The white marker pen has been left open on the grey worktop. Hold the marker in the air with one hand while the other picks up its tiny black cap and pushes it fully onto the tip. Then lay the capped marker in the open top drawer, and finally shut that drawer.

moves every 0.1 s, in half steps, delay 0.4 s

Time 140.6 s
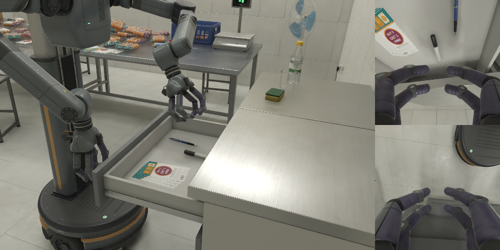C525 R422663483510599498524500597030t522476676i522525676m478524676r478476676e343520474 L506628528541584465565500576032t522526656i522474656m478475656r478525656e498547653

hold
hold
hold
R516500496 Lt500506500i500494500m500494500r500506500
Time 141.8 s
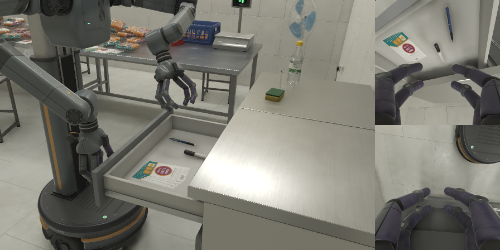C525 R427663481511599497524500597030t522476676i522525676m478524676r478476676e342526474 L496619535536585461574500567070t522544671i522455673m478455672r478545673e500542662

R572502470496498484500
R576502468495498483500r500498501 L500500500
R576502470495500483500
R576502470496500484500
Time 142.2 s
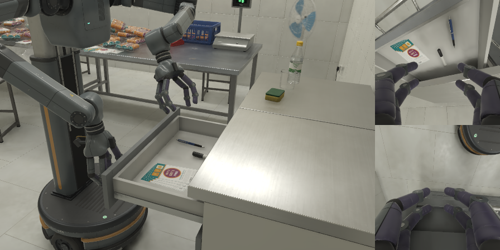C525 R437664477518598496525500597030t522476676i522525676m478524676r478476676e342534474 L496618535536585460574500567089t522554676i522445676m478445676r478555676e500542662

R576502470496500484500r500497500
R575502471495500483500
R575500471495500483500
R575500471493498483500
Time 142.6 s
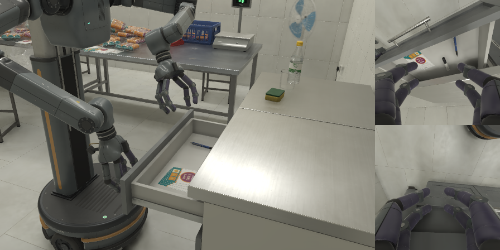C525 R453665470529595493525499597030t522476676i522525676m478524676r478476676e343547476 L496618535536585460574500567089t522554676i522445676m478445676r478555676e500542662

R575500471493500483500r500498501
R573502472495500483500r500498501
R573502472496500484500
R573502472496500484500
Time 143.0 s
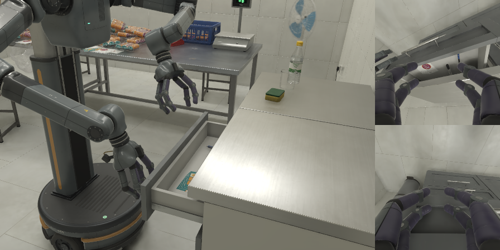C525 R469665464540591491525499597030t522476676i522525676m478524676r478476676e347560479 L496619535536585461574500567089t522554676i522445676m478445676r478555676e500542662

R573502472496500484500
R565502475494500485500
R558500478495500487500
R547500482
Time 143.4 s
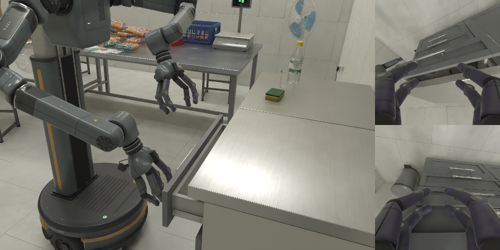C525 R485666457550586488524499597030t522476676i522525676m478524676r478475676e355571483 L496618535536585461574500567089t522554676i522445676m478445676r478555676e500542662

R539500486
R530500489
R523500493
R515502494r500501500
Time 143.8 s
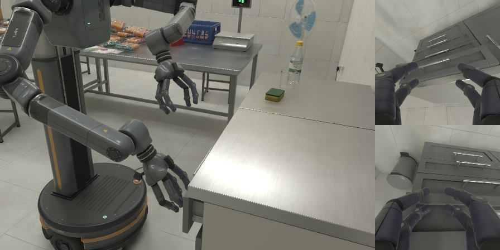C525 R500666451559580486524499597030t522476676i522525676m478524676r478475676e364579486 L496619535536585461574500567089t522554676i522445676m478445676r478555676e500542662

R508500494
R504500498
R503500501499500498500
Rr500501500
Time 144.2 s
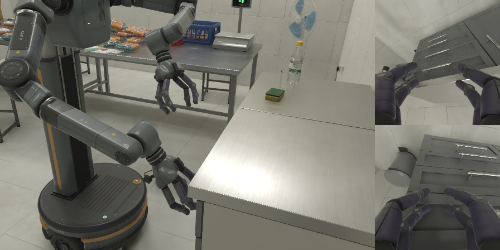C525 R507666449560579486524500597030t522476676i522525676m478524676r478474676e371581488 L496619535536585461574500567089t522554676i522445676m478445676r478555676e500542662

hold
hold
R503500501500500500500
hold
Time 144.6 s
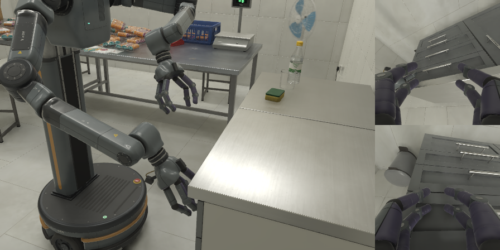C525 R508666448560579485524500597030t522476676i522525676m478524676r478475676e373582488 L496619535536585460574500567089t522554676i522445676m478445676r478555676e500542662

hold
Rr500501500
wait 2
R479494511t500492500i500508500m500509500r500491500
R454488519t500483500i500517500m500517500r500481499
R430478525t500477500i500524500m500524500r500475500 L500498500
R424464530t500478500i500523500m500523500r500477500
R427446528
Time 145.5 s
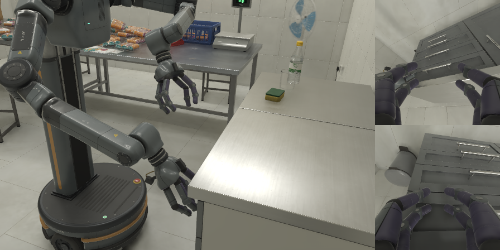C525 R508666448560579485525500597030t522476676i522525676m478524676r478475676e373582488 L496619535536585460574500567089t522554676i522445676m478445676r478555676e500542662

R435432527 L501500502
R441426525
R445426523
R450428521
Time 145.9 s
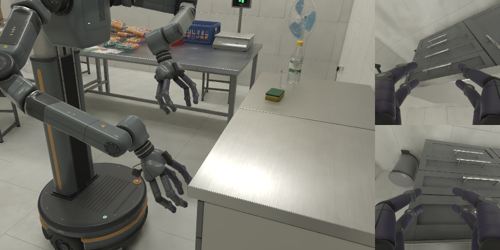C525 R495661453560578484525500597075t522452676i522547677m478547676r478452676e358574484 L496618535536585460574500567089t522554676i522445676m478445676r478555676e500542662

R456438519
R466450517
R475462513
R486480508
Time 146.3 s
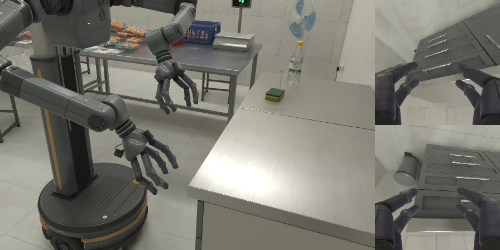C525 R482646458560578484525501597089t522446676i522554676m478554676r478446676e344554477 L496619535536585460574500567089t522554676i522445676m478445676r478555676e500542662

hold
hold
hold
hold
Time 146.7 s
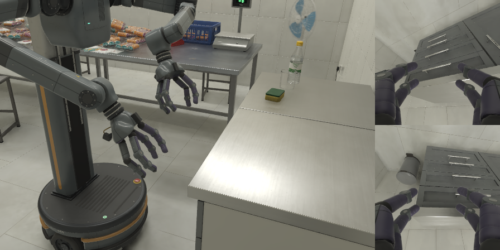C525 R474634462560578485524500597089t522446676i522554676m478554676r478445676e343530474 L496619535536585460574500567089t522554676i522445676m478445676r478555676e500542662

hold
hold
hold
hold
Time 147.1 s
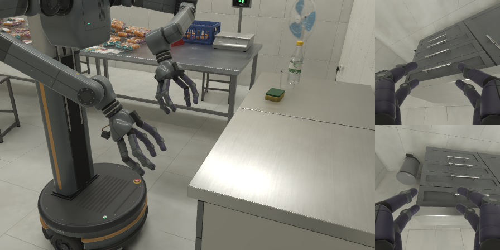C525 R474634462560579485524500597089t522446676i522554676m478554676r478445676e343528474 L496619535536585461574500567089t522554676i522445676m478445676r478555676e500542662

hold
hold
hold
hold
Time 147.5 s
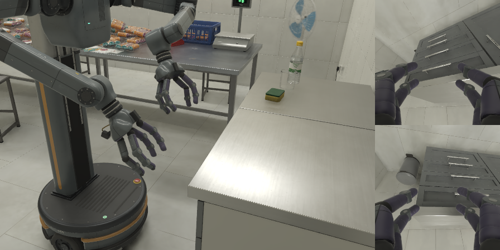C525 R474634462560579485524500597089t522446676i522554676m478554676r478445676e343528474 L496618535536585460574500567089t522554676i522445676m478445676r478555676e500542662

hold
hold
hold
hold
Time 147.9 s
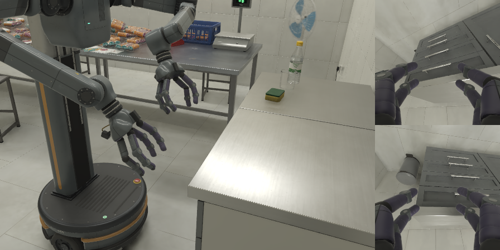C525 R474634462560579485524500597089t522446676i522554676m478554676r478445676e343528474 L496618535536585460574500567089t522554676i522445676m478445676r478555676e500542662

hold
hold
hold
hold
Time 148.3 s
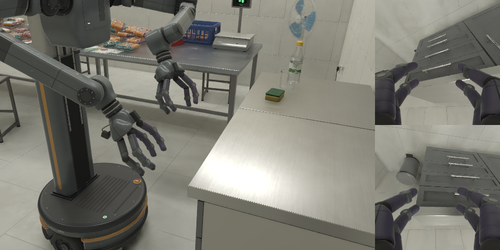C525 R474634462560579485524500597089t522446676i522554676m478554676r478445676e343528474 L496618535536585460574500567089t522554676i522445676m478445676r478555676e500542662

done
